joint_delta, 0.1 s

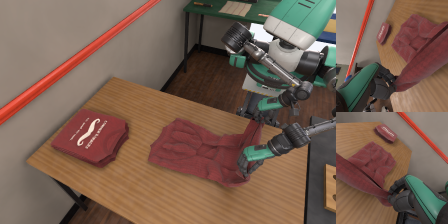R joints 139 4 -115 97 122 -101 166, 404 -6 1003, 0 7 -100, 1 -100 -7, 0, tips 17 44 122, 22 60 125, 4 57 124, -12 53 122, -28 55 109. L joints 101 16 -80 59 97 -62 -55, 670 -10 999, 38 8 -92, -5 100 7, 2, tips 15 -42 123, 21 -59 126, 4 -58 126, -12 -52 121, -28 -55 109. Torso joints 212. Base. Camera 1130 -105 1746, -60 -31 -74, -43 90 -3

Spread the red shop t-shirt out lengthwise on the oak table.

R483480506483498518513500t503525486i498481492m500492496r500500500l500501500 L494523495519489496504498t501488496i499510496m500505498r500499500l500500500 B500500500
